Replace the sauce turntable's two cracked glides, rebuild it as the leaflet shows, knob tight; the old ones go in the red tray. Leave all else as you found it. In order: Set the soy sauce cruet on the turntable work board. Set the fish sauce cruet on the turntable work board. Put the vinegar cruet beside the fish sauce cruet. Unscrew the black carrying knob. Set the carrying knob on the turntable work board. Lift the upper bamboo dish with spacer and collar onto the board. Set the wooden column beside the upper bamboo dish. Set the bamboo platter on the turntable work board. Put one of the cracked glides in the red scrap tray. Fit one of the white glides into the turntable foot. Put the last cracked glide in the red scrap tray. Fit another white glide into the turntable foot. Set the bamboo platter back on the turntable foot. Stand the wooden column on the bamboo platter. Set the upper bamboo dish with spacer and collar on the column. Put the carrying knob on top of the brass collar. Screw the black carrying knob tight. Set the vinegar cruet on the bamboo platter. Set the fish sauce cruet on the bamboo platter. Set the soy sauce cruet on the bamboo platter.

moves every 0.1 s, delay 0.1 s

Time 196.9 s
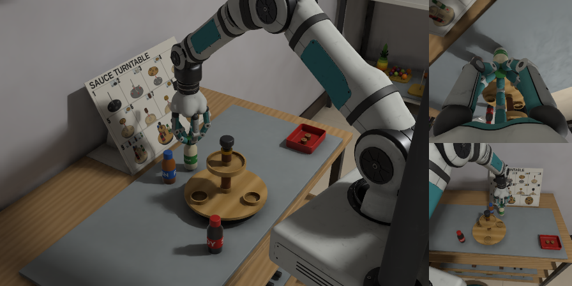C533 R483699565500600500586500449020t500483647i517495646m511515646r489515647l483495646e537579497

R527468481500491500500
R536479475500491500500r514481486
R541492471500491500500
R541501471499491500500
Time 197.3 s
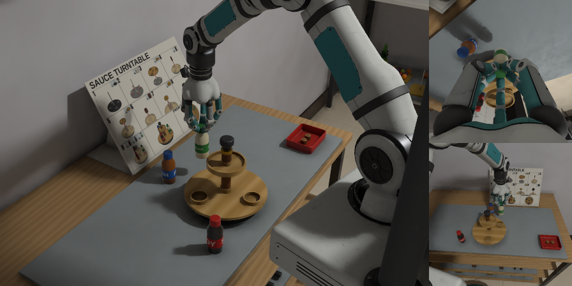C533 R496688557500600501592501461019t500484647i517495646m511515646r489515647l484495646e547565488

R534505477499492499500
R523505485500495499500
R511503492
hold
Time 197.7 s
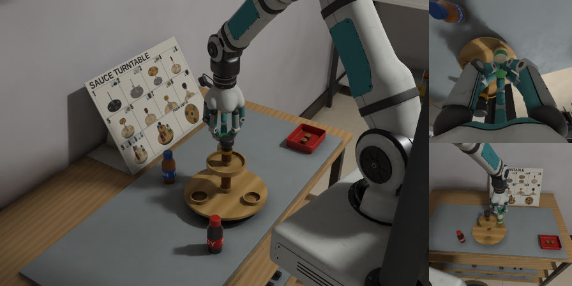C533 R508690548500600501595500470019t500484647i517495646m511515646r489515647l484495646e552560484

R501499499499500500500
R501499500
hold
R501500500
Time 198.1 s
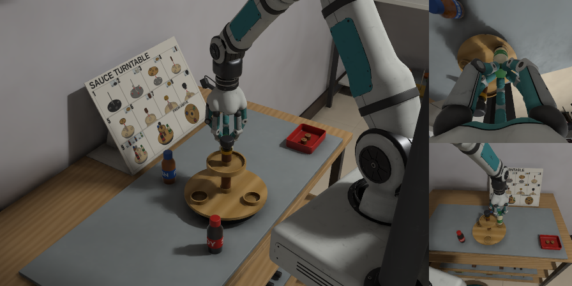C533 R508690548500600500595500470019t500484647i517495646m511515646r489515647l484495646e551560485

R501502499
R502505499
R502507500
R501508500
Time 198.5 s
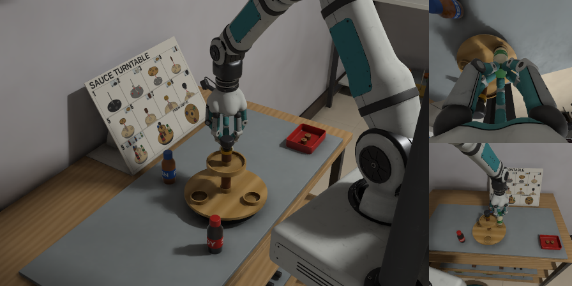C533 R509692548500600500595500470019t500484647i517495646m511515646r489515647l484495646e551561486

R501508500
R501507499
R501504499
hold
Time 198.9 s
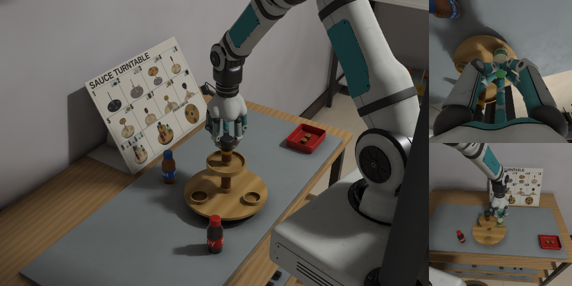C533 R509696548500600500595500470019t500484647i517495646m511515646r489515647l484495646e550562487

hold
Rt500509496i489504494m493490494r508490494l511503494
Rt500499500i499500500m500499500r500499500l501500500
Ri501500500m500501500r500501500l499500500
hold
Rt500500499i500500499m500500499r500500499l499500499
Rt500499499i501500499m500500499r499500499
Rt500495500i505498500m503503500r497504500l495498500
Rt500492500i507497500m504505500r496505500l493497500
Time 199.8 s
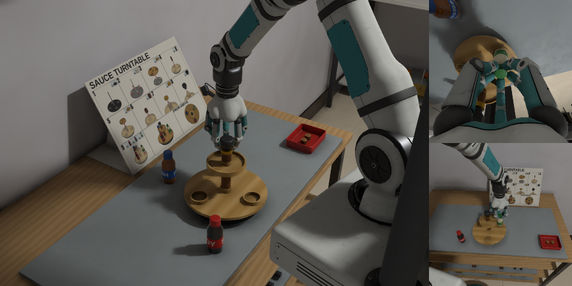C533 R509696548500600500595500470024t500481647i519494646m512517646r488517647l481494646e550562487

Rt500494500i506498501l495498501
Rt500498500i502499501m501502500r499501500l498499501
R501494500m500499500
R501486500
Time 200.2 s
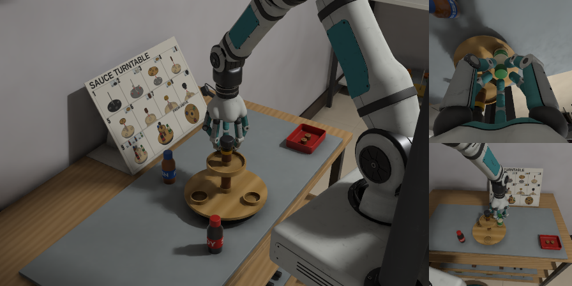C533 R509696548500600500595500470035t500475647i525492647m515521647r485521647l476492647e550562487

R497480500500499500500
R489481500500497500500
R476486502500495500500i499500500
R462494503500494500500
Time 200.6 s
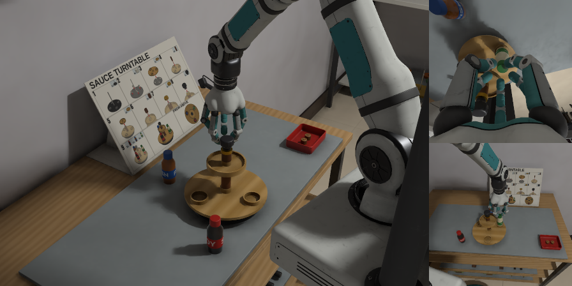C533 R505688548500600500596500473033t500476647i524492647m515520646r485520647l476492647e549561484

R453501503500493500500
R451506503500493500500
R452508504500493500500
R454510504500493501500
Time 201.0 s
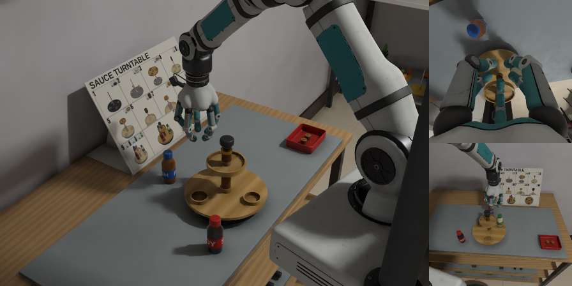C533 R484689550501600500599499483033t500476647i523492647m515520646r485520647l476492647e538570488

R461509503500494501500
R473507501501496501500
R485503501501498501500
R495500500
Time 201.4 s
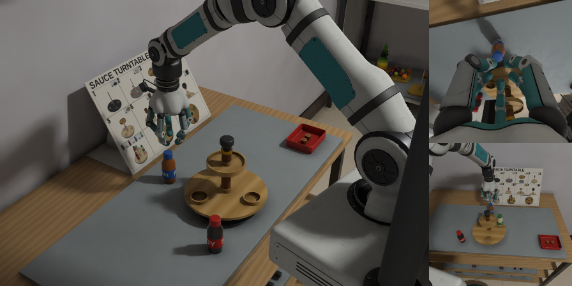C533 R469693550501600500600499491033t500476647i523492647m515520646r485520647l476492647e531577489

R500499500
hold
hold
R501510500
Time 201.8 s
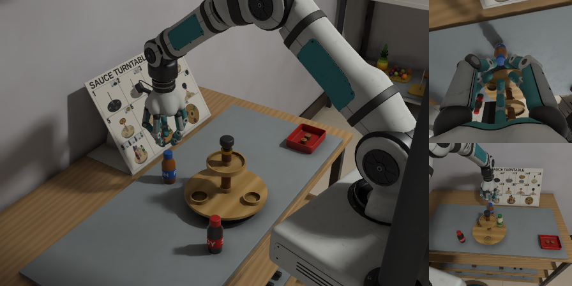C533 R468693550500600500600500491033t500476647i523492647m515520646r485520647l476492647e531578489

R501521500
R501525501
R501522501t500502500i498501500m499499500r501499500l502501500
R502514500t500505500i495502500m497496500r503496500l505502500
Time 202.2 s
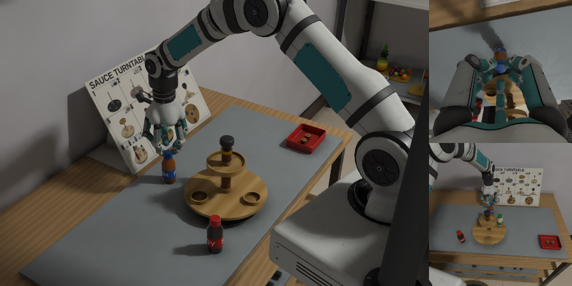C533 R468703551500600500600500491033t500476647i523492647m515519646r485520647l476492647e528583492

R502507499t500505500i495502500l505502500
Rt500506500i494502500m497496500r503496500l506502500
Rt500506500i494502500m497496500r503496500l506502500
Rt500501500i496501500m497496500r503496500l506502500
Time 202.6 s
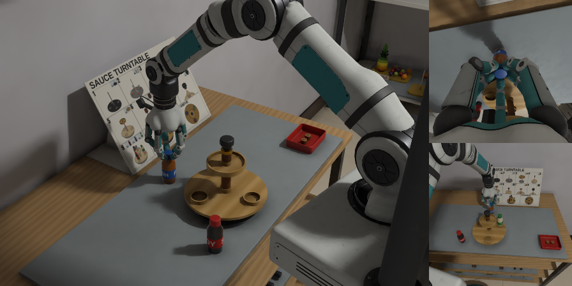C533 R468705551500600500600500491023t500481647i518494648m512516647r488516647l482494648e528584492

Rt500504498i494502497m497496498r503496498l506501497
R502498500t500510494i486504491m492489492r508489492l514504491
R502490500500498500500t500516491i478507486m487483487r512483487l521507486
R502480498500495500500t500517490i476508484m486482485r513482485l523508484
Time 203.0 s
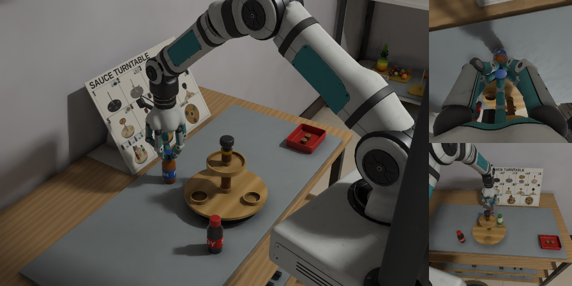C533 R468704551500600500600500492020t500483647i517494647m511515646r489515646l483494647e528583492

R506470492500491501500i477507485m487482486r513482486l522507485
R511465485500487500500r513483487
R518468476500485500500l522507486
R523477468499484500500
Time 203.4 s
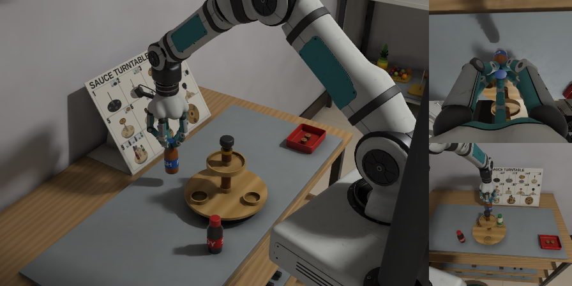C533 R472691544500600501600500510019t500483646i517495647m511514646r489515646l483495646e534571485

R527487462499483500500
R529495459500483500500
R529501459500483499500
R527504462499484499500
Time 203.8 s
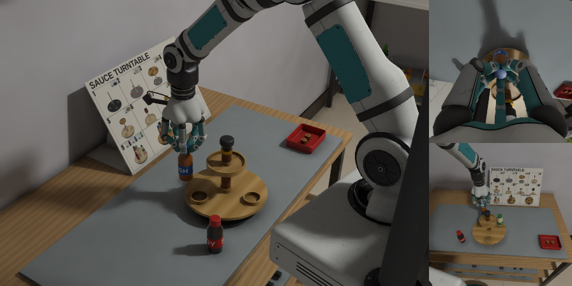C533 R484688527500600501594500535019t500483646i517495647m511514646r489515646l483495647e542559475

R521506471499488500500
R515504481499492500500
R508502491
hold
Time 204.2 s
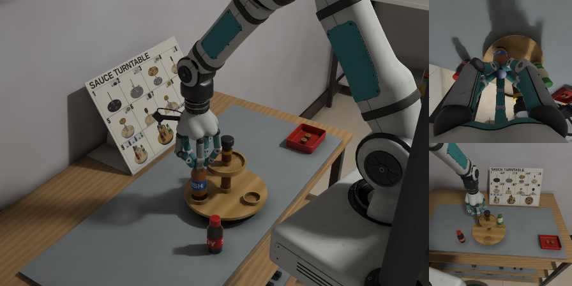C533 R491691518500600500588500547019t500483646i517495647m511514646r489515646l483495647e545556471

hold
hold
R501501500
R501505500
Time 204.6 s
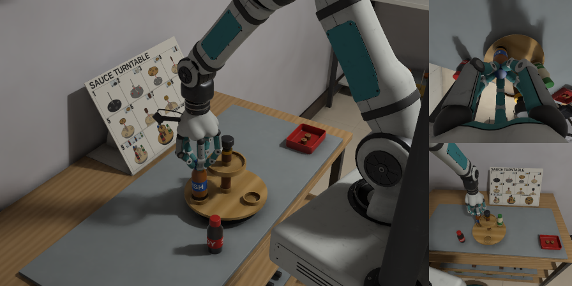C533 R491691518500600500589500547019t500483646i517495647m511514646r489515646l483495647e545556471

R501507500
R501508500
R501508500
R501507500
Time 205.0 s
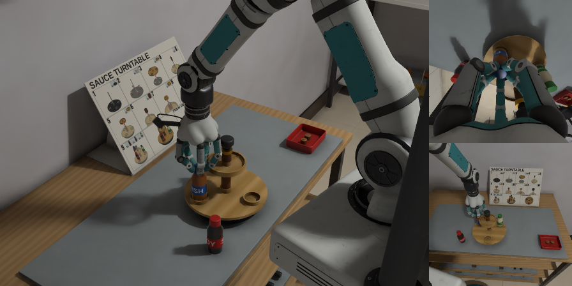C533 R491695518500600499589500546019t500483646i517495647m511514646r489515646l483495647e543558473

R502503500
hold
hold
hold
Rt500508496i488503494m494490494r507491495l511504494
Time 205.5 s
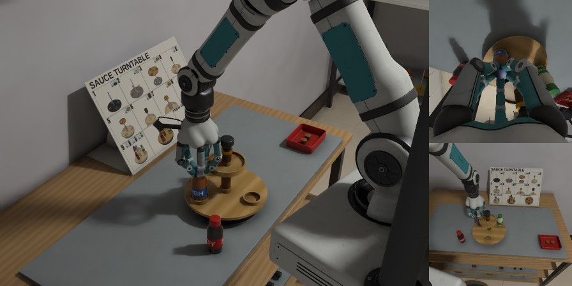C533 R491696518500600500589500546020t500483646i517495647m511515646r489515646l483495647e543558473

R501499500t500499500i499500500m500499500r500499500l501500500
Ri501500500m500501500r500501500l499500500
hold
Rt500500499i500500499m500501499r500501499l500500499
Rt500499499i501500499m501500499l499500499
Rt500495499i505498499m503503499r497504499l495498499
Rt500494500i506498500m504505500r496505500l494498500
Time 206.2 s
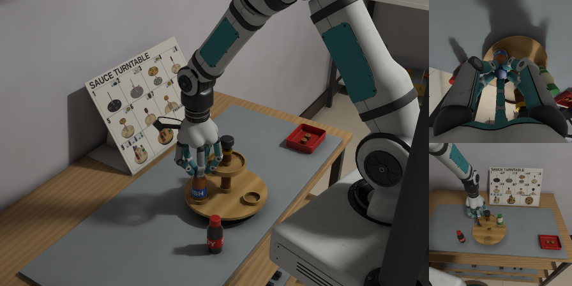C533 R491696518500600500589500546025t500480646i519494647m513517646r488517646l480494646e543558473

Rt500496500i505498500m503504500l496498500
Ri502499501m501502501r499502501
R502494500r500500501
R502486500t500500501i499500500
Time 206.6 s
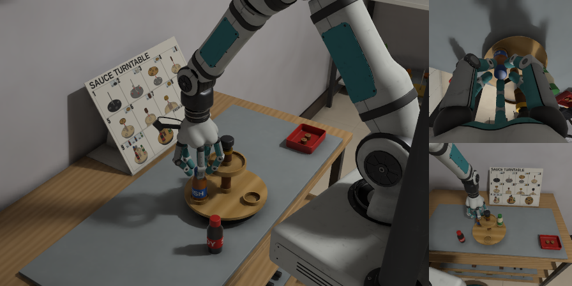C533 R491695518500600500589500546034t500476646i524492647m515520646r485521646l476492646e543558473

R502479497501499500500r501499500
R504475491501498500500l500501500
R507479480500497500500
R510488468500496500500
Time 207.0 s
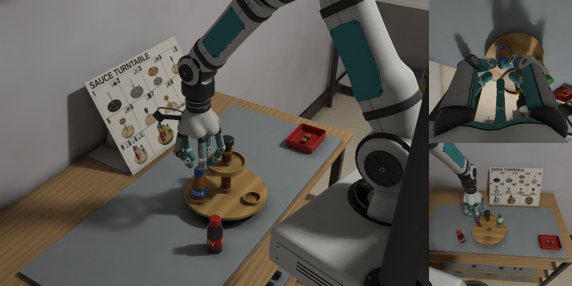C533 R492686514500600500587500549034t500475647i523492647m515520647r486520647l476492646e549553467

R513499459500495500500
R515506455499494500500
R515511454499494500500
R515514456500495500500
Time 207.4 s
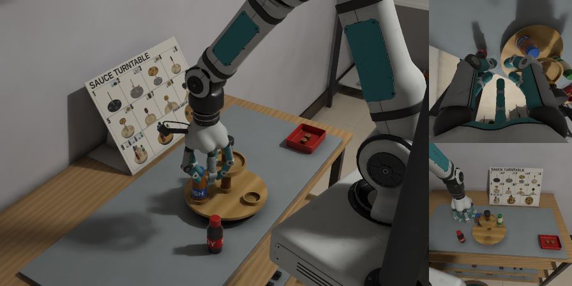C533 R498688495500600500583500556033t500475647i523492647m515520647r486520647l476493646e553548458

R513514463500496500500
R509510474499497500500
R506506485
R503502494499499501500
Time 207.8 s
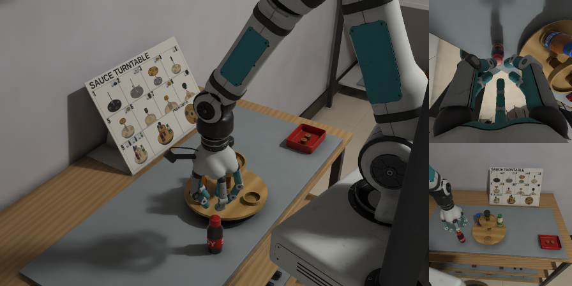C533 R502693483500600500580499560033t500475647i523492647m515520647r486520647l476493646e553547455

R502500499
R502499500500500500500
hold
hold
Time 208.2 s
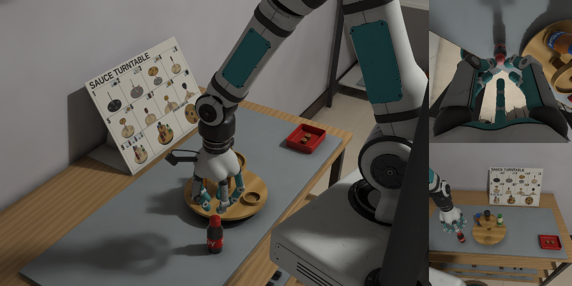C533 R502693483500600500580500560033t500475647i523492647m515520647r486520647l476493646e554547455

R500506500
R500513500
R500520500
R500523499
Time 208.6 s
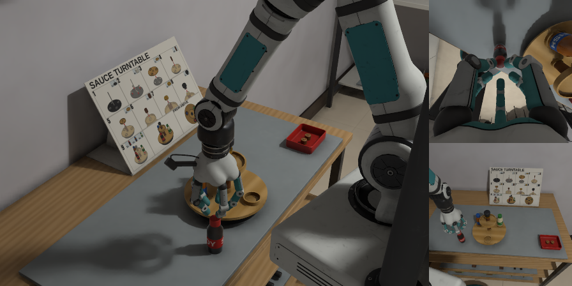C533 R502699483500600500580500560033t500475647i523492647m515520647r486520647l476493646e549550457

R501518499
R501511500t500503500i498501500m499499500r501498500l501500500
R501505500t500506500i495502500m497496500r503496500l504501500
R502502500i495502500r503496500
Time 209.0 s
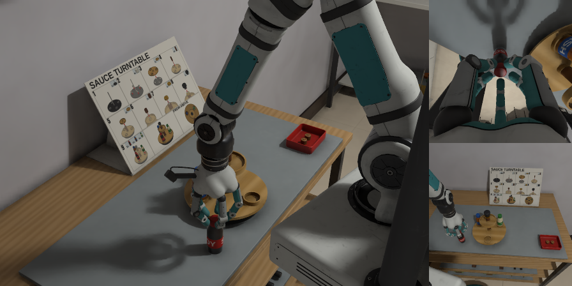C533 R501705482500600500580500560030t500478647i522493647m514519647r486519647l477493646e544552460

R501501500t500506500i495502500m497496500r503496500l504501500
R501500500t500506500i494502500m497496500r503496500l505501500
Rt500501499i494502500m497496500r500499500
Ri499500499m500499500l505501500
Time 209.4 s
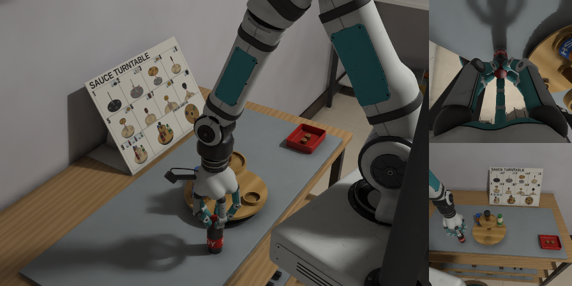C533 R501705482500600500580500560022t500482648i517494648m512516648r488516648l481494647e544553460

R502499501t500507497i493502496m496494497r505493496l505502497
R502493502500499500500t500513494i486505491m492488492r510487492l513504492
R504485504500496500500t500517492i479507487m487483488r514482488l519506488
R509478511500492500500t500516491i479507487m487483487r513482487
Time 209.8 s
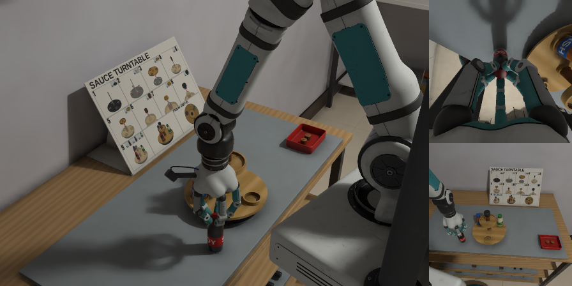C533 R502702483500600500578500562020t500484647i516495647m511515647r489516647l483495646e546551459

R514474520500487500500t500516491m487483487r513482487
R519474525500484500500t500517490i477507485m486481485r514480485l520506487
R522476526500484500500
R524479527500484500500
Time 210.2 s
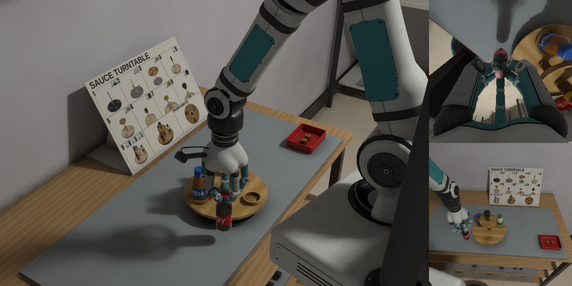C533 R509692493500600500563500577019t500484647i516495647m510515647r489515647l483495646e557547458

R526483528500483500500i478507486m487481486
R526490530500483500500
R525497532500484499500
R522503532500484499500
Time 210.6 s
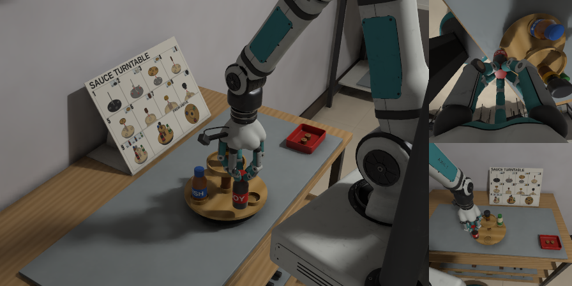C533 R519687506499600499542501591019t500484647i516495647m511515647r489515647l483495646e563546460

R519507530501485500500
R513506524501489500500
R508504516501493499500
R504501507501496499500
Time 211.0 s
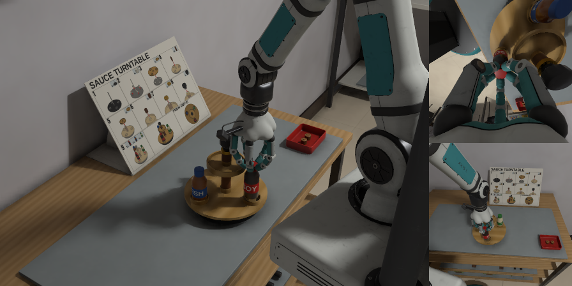C533 R525690517500600500526500597019t500484647i516495647m511515647r489515647l483495646e562548466

R502500501
hold
hold
R502502500
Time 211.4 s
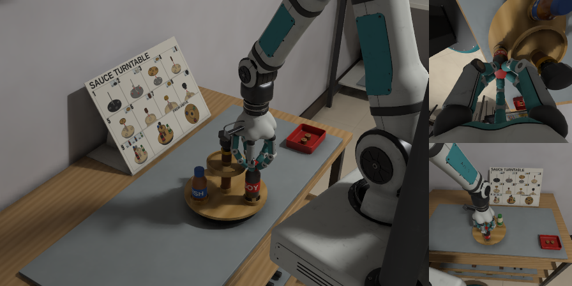C533 R525690518500600500525500597019t500484647i516495647m511515647r489515647l483495646e562548466

R502506500500500501500
R502508499
R502508499
R501508499
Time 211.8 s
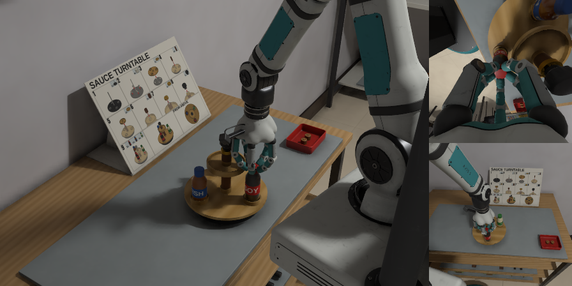C533 R525694517500600500525500597019t500484647i516495647m511515647r489515647l483495646e561549469

R501507500
Ri478506486r515481486l520507487
hold
R501500499
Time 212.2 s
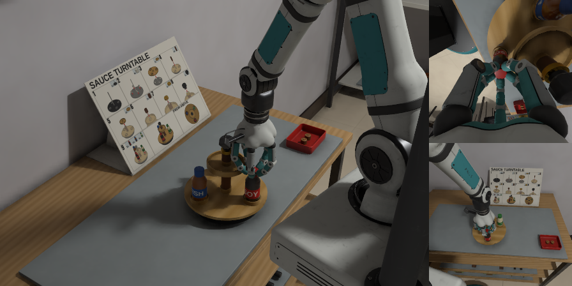C533 R525696518500600500525500597019t500484647i516495647m511515647r489515647l483495646e560550470

hold
Rt500513493i483505490m490485490r511485490l516505491
Rt500504498i494502497m496495497r504495497l506502497
Rt500499500i501500500m500501500r500501500l499500500
hold
Rt500499500m500500499r500501500
Ri500500499m500500499l499500500
Rt500497499i502499499m502502499r498502499l497499499
Rt500493499i507497499m504505499r496504499l494497499
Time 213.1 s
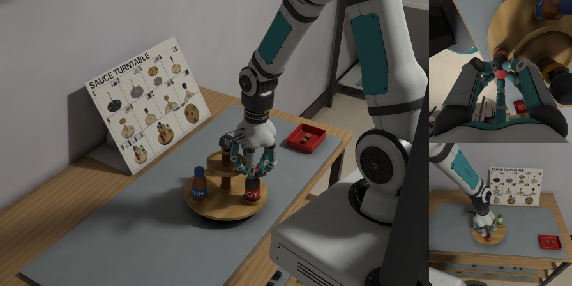C533 R525696517500600500525500597025t500481647i518494647m512517646r488518647l480494646e560550470

Ri507497500m504505500r496505499l494497500
Rt500496500i504498501m504505501r498502500l496498501
R501498500l500500501
R501491500m503503501r501498500
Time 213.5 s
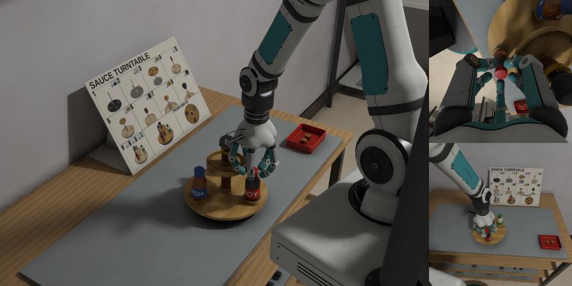C533 R525696517500600500525500597035t500475646i524492647m514521646r485521646l475492646e560550470

R502481500t500497500i503500500m505505501r499501500l498500500
R506468497t500494500i506499499m505505500r497504500l494498500
R510458494t500491500i509497499m505506500r495508500l491497500
R515454491t500489500i511496500m505507500r493509500l489496500
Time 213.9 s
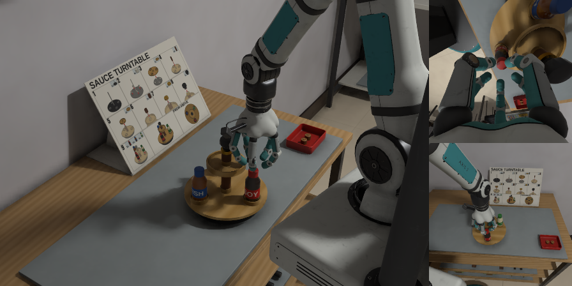C533 R527683516499600500525500597045t500470646i528491646m520526646r483524646l472491646e567545460

R518455489t500488500i512496500m506508500r493510500l489496500
R520458487t500490500i510497500m505507500r494508500l490497500
R520461488t500494500i506498500m503504500l494498500
R517470490m501502500
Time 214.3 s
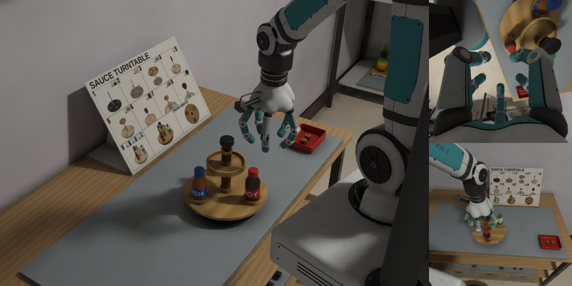C533 R535665511499600501525500597068t500457646i540487646m525534647r476533646l460487646e580541442

R512481493
R506491497
hold
hold
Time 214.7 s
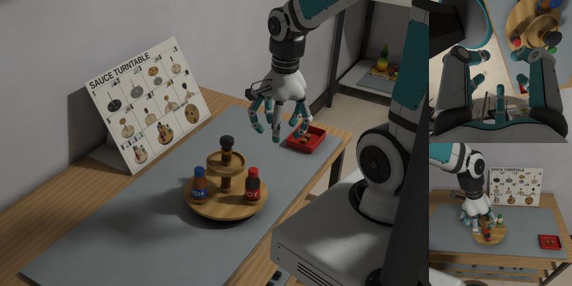C533 R538660509499600500525500597070t500457647i540487646m525535647r475534646l459487646e584541437

hold
hold
hold
hold
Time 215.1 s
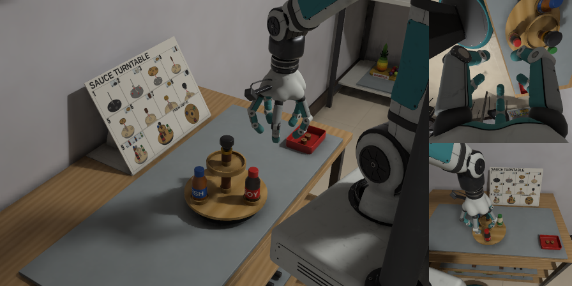C533 R538660509500600500525500597070t500457647i540487646m525535647r475534646l459487646e583541437

hold
hold
hold
hold
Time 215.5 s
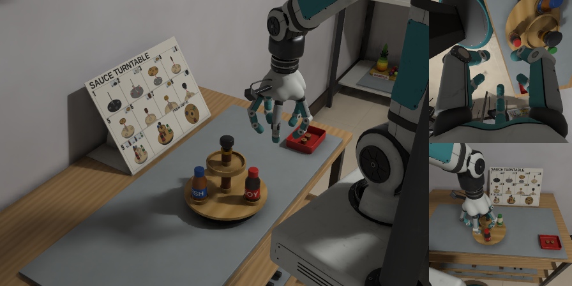C533 R538660509500600500525500597070t500457647i540487646m525535647r475534646l459487646e583541437

done
